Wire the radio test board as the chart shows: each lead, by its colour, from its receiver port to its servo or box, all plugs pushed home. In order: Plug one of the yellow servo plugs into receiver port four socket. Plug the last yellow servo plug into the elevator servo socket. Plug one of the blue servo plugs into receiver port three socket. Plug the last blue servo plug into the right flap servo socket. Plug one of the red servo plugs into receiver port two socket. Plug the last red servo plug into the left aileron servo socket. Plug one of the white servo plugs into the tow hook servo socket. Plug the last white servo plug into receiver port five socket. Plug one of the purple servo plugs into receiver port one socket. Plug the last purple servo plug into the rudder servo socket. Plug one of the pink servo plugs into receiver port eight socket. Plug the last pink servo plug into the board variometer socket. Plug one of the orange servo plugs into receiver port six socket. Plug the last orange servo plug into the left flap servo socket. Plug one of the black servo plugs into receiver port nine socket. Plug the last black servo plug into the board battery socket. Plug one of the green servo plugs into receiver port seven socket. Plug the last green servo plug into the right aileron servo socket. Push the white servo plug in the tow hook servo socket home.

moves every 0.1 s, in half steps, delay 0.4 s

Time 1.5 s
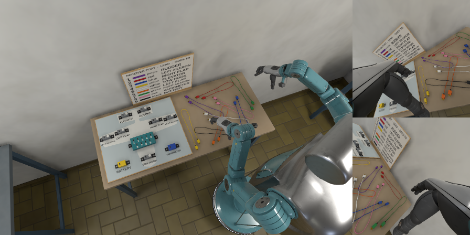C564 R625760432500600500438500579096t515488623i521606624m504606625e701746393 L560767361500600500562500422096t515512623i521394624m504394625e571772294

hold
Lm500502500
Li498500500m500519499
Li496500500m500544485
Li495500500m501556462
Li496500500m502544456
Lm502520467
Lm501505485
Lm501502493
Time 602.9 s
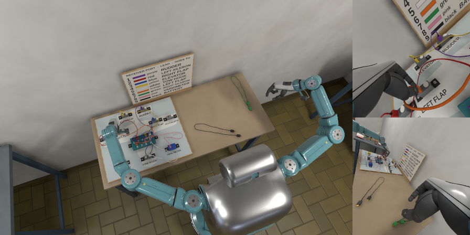C564 R638778417472595486415482550015t515526624i515568626m507544574e697768355 L408821386500600500533500406000t516461624i517445625m507456567e448771299

L500478500i499492500m500500502
L503466499i500497500m500499502
L516452501
L535440501501500498500
L561442500500502496500m499499501
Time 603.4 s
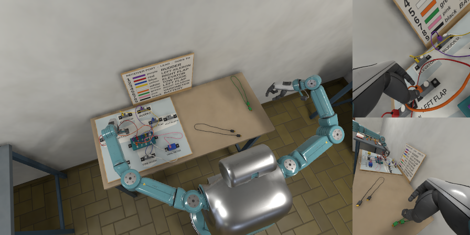C564 R638778417472595486415482550015t515526624i515568626m507544574e697768354 L408819386500600500533500406011t515472624i515434625m507458572e448770299

L584454501501506491500
L599468500500508488500e494484475
L604480499501508487500e495488478
L606488500501508487500e497494482
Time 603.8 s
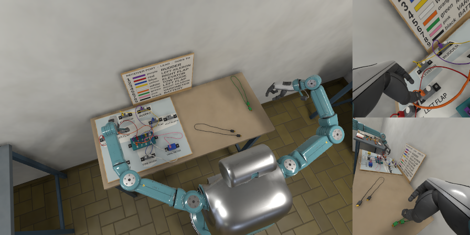C564 R638778417472595486415482550015t515526624i515568626m507544574e697768355 L414808386501600501533500406015t515474625i515432625m507457573e447766295

L606492500501508487500e497500489
L604496499501508487500e499498494
L605500502500508486500
L607500503501508487500
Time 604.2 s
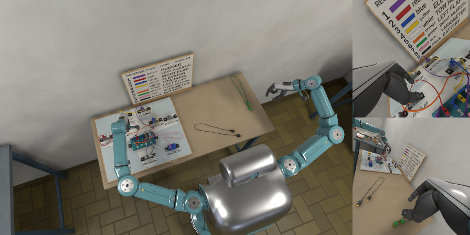C564 R638778417472595486415482550015t515526624i515568626m507544574e697768354 L435802385508600501528499404016t515475625i515432625m506456574e446764290

L606506500501508487500
L606506500501508487500
L606508500501508487500e504496517
L606510500501508487500
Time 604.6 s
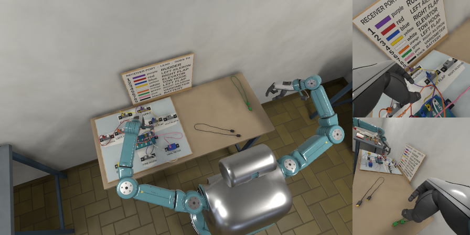C564 R638778417472595486415482550015t515526624i515568626m507544574e697768354 L458801385518598501522497402016t515475625i515432625m506456574e446764290

L606510500501508487500
L605512502501508487500
L605514502501508487500
L606516500501508487500e512502538
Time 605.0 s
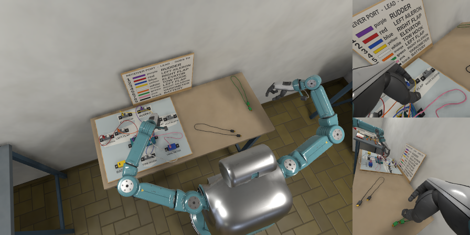C564 R638778417472595486415482550015t515526624i515568626m507544574e697768355 L482802385527596501516496401016t515475625i515432625m506456574e447764293

L604516499501508487500e516500543
L603516501503508488500e520504548
L605520502503508488500e522510551
L606520500501508487500e528514557
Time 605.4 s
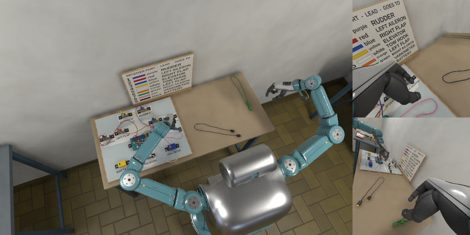C564 R638778417472595486415482550015t515526624i515568626m507544574e697768355 L505805385536593499510496401016t515475625i515432625m506456574e449765301

L603522501501508487500e532516558
L603522501501508487500
L603524501501508487500
L602528500503508488500
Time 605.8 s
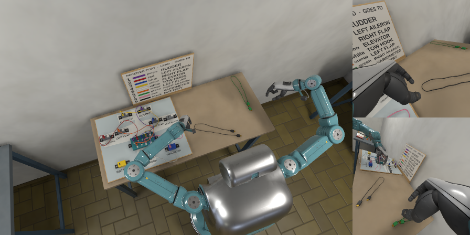C564 R638778416472595486415482550015t515526624i515568626m507544574e697769355 L528809384544590498503496400016t515475625i515432625m506456574e454766312

L602530500503508488500
L602532500501508487500e554538553
L600534501501508487500e558540550
L596538501503508488500e561550543
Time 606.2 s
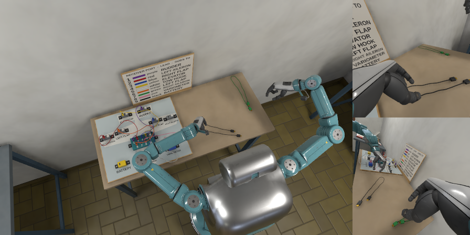C564 R638778416472595486415482550015t515526624i515568626m507544574e697768354 L548813384551586496498497400016t515475625i515432625m506456574e461770322

L587540500503508488500e555554532
L569542498502506489500
L549540497
L524524499
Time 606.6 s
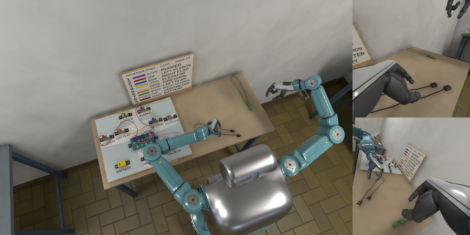C564 R638778416472595486415482550015t515526624i515568626m507544574e697768355 L570819384558581493491498400016t515475625i515432625m506456574e473778333

L507508500
hold
hold
hold
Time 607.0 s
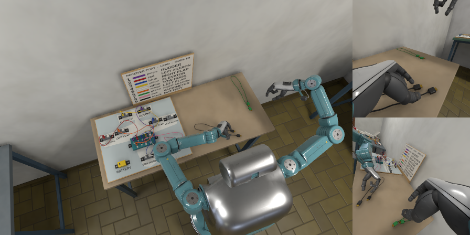C564 R638778417472595486415482550015t515526624i515568626m507544574e697768355 L587829383563577491487500401016t515475625i515432625m506456574e484790339

L519504496500498500500
L539508491500494500500
L544514490500492500500
L536518492501492498500
L526520493
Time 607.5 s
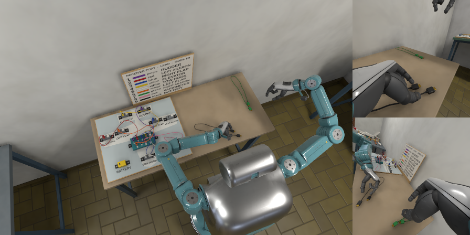C564 R638778417472595486415482550015t515526624i515568626m507544574e697768355 L587829383563577492487500401016t515475625i515432625m506456574e485791339

L518522494
L511522497e511508502
L506518499e506504501
L500512500e503504499
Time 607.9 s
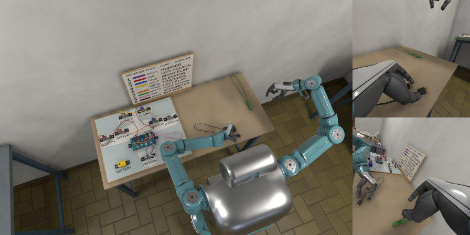C564 R638778417472595486415482550015t515526624i515568626m507544574e697768354 L595832381564577495492500400016t515475625i515432625m506456574e491796340

L500512500499500502500
hold
Lt497500499
hold
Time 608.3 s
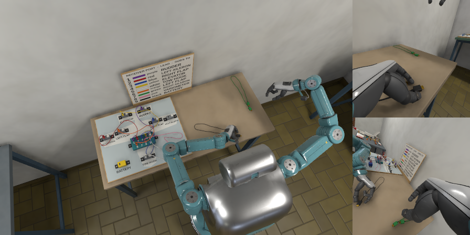C564 R637778416472595486415482550015t515526624i515568626m507544574e697768355 L598835381565576495492501400015t517474625i515432625m506456574e493798340

Li499500500
L501510498t497497500i499502500
Lt498496500i499504500
hold
Lt499495500i500505500
Lt499496500i500505500
Lt498496500i500506500
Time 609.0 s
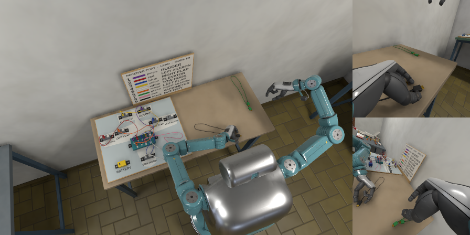C564 R638778416472595486415482550015t515526624i515568626m507544574e697768355 L598835381565576496492501400015t517474624i515433625m506456574e494798341

Lt498496500i500507500
Lt499496500i501508499
Lt499495500i501509499
Lt499495500i501508499
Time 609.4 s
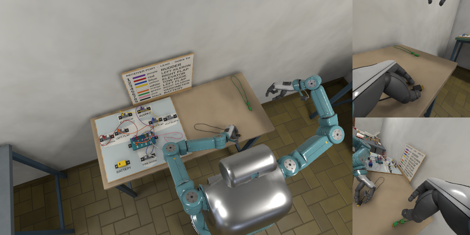C564 R638778416472595486415482550015t515526624i515568626m507544574e697768355 L598835381565576496493501400010t516470624i515435626m506456574e494798341

Lt499497499i500505499
Lt499492497i501510496m500500498
Lt500487495i502514494m500500497
hold
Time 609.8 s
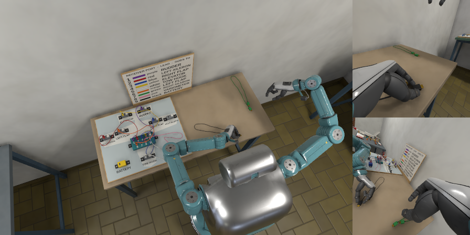C564 R637778416472595486415482550015t515526624i515568626m507544574e697768355 L598835381565576496492501400004t517467625i516440627m506456574e494798341

Li502513496m500500497
Lt499487496m500500497
hold
Lm500500497
hold
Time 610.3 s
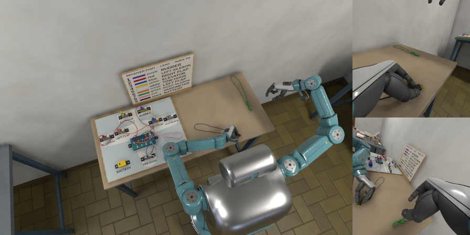C564 R638778416472595486415482550015t515526624i515568626m507544574e697768355 L598835381565576495492501400003t517467624i516441625m506456572e494798341

Lm500500497
hold
Lm500500497
L501508498
L500504500t499488496i501511496m500500497
L500500500m500499498
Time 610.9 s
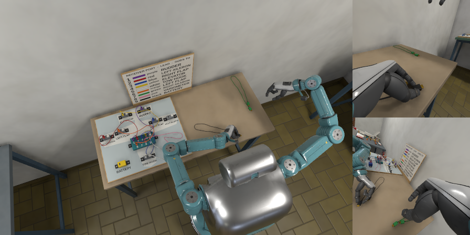C564 R638778416472595486415482550015t515526624i515568626m507544574e697768355 L598835381565576496492501400003t517467624i516442626m506456566e494798341

L500494500t499489497
L498488499
L498482499t500492498i501508498
L500488500t501495499i501505499m500500501
Lt501494499m500501502
Lm500501503
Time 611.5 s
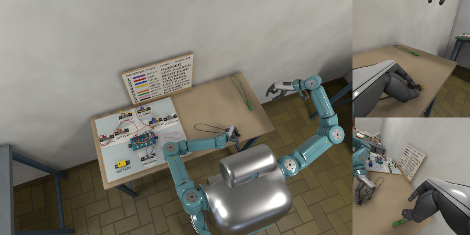C564 R638778417472595486415482550015t515526624i515568626m507544574e697768355 L598834381564577495492500400004t516467624i516441626m506455563e494797341

hold
L500496500
L500484500
L502472501
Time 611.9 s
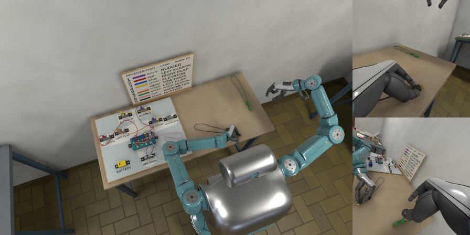C564 R638778417472595486415482550015t515526624i515568626m507544574e697768355 L598832381564577495492500400004t516468625i516441626m506456565e494796341

L504458500
L512452500e510466514
L532468506501498503500e532472520
L546496510500496504500
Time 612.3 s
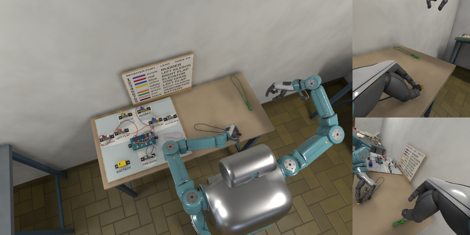C564 R638778417472595486415482550015t515526624i515568626m507544574e697768355 L598830381564577495492500400004t516467625i516441626m506456566e494796341

L540528508500496504500
L523548505
L511548502500498500500
L504540500
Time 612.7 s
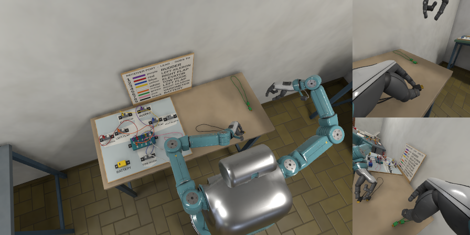C564 R638778417472595486415482550015t515526624i515568626m507544574e697769355 L604823382563578496494500400004t516467625i516441626m506456566e500790345

L502530501
L500522500e499508497
L498512499
hold
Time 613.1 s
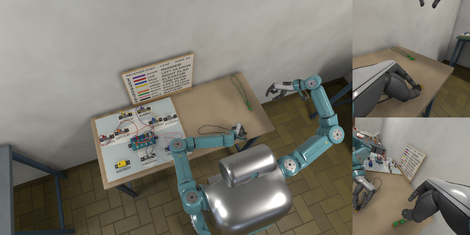C564 R638778417472595486415482550015t515526624i515568626m507544574e697768355 L607832382562578497495500400004t516467625i516441626m506456566e504796345

Lt501493498i501507498m500500501
Li501508497m501500500
Lt501491497i501509497m500500499
Lt501490497i501510497m500499498
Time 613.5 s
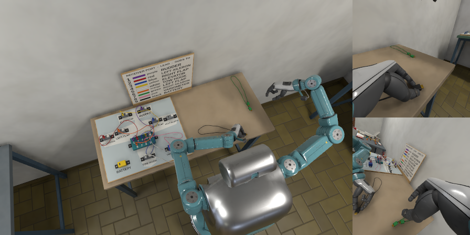C564 R638778417472595486415482550015t515526624i515568626m507544574e697769355 L607835382562578497495500400004t516467625i516441626m506456566e504797344

L500502500t500489497i501511497m500499497
Li501511496
Lt500492497i501508497m500500499
Lt501497499i501503499m500500501
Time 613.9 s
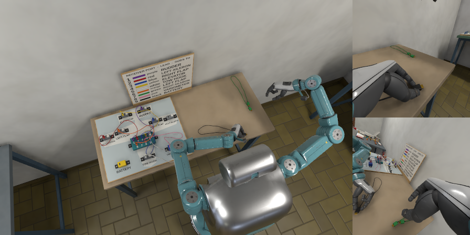C564 R638778417472595486415482550015t515526624i515568626m507544574e697769355 L607835382562578497495500400004t517467624i516441626m506456565e504797344

Lt501500500i500499500
Lt500501500i500498500
Lt500502500i500497500
Lt500502500i500497500
